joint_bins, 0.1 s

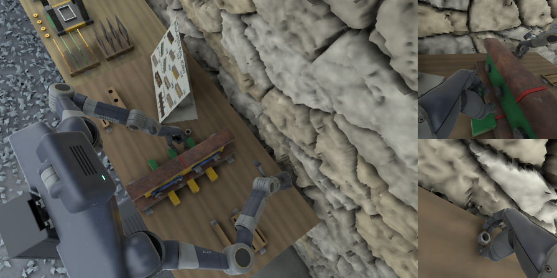R joints 31 70 -94 55 40 -43 55, 705 -232 18, 12 -1 -99, 98 -15 12, 38, tips 15 20 124, 24 73 125, 6 73 125, -10 40 66, -22 39 59. L joints 87 68 -119 121 55 -23 60, 399 120 94, 0 -71 -71, -100 0 0, 9, tips 15 -30 124, 15 -65 126, 6 -43 74, -10 -40 66, -21 -39 60. Torso joints 560. Base. Camera 178 -297 1286, 27 30 -91, 83 -55 7

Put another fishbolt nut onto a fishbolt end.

128 128 128 128 128 128 128 99 128 128 128 128 128 128 128 128 128 128 128 128 128 128 128 128 128 128 128 128 128 128 24 128 128 128 128 128 128 128 128 128 128 128 128 128 128 128 128 128 128 128
